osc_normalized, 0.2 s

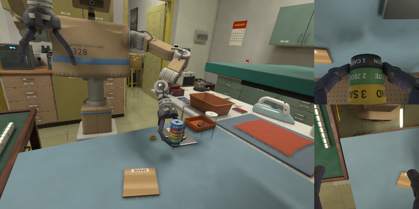R 436 -121 353, 0 0 -100, 0 100 0, 126, tips 0 -74 146, 0 74 147. L 571 309 75, 70 4 -71, -6 100 0, 41, tips 0 29 145, 0 -29 146. Base. Camera 1049 39 425, -88 33 -35, 32 94 8

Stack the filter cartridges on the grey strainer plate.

[0.000, 0.000, 0.000, 0.000, 0.000, 0.000, -1.00, 0.000, 0.000, 0.000, 0.000, 0.000, 0.000, -0.049, 0.042, 0.247, 0.003, -0.003, 0.044, 0.58, 0.000, 0.000, 0.000, 0.000, 0.000, 0.000, 0.000, 0.000, 0.000]
